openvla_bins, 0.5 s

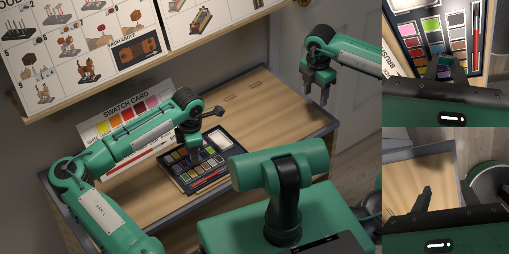R 377 -93 1794, 8 72 69, 55 55 -64, 60. L 8 86 1747, 8 72 69, 21 67 -71, 29. Base. Camera 1331, -8 -71 -70

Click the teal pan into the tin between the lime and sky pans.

128 128 128 128 128 128 139 148 111 147 123 82 83 41 128 128 128
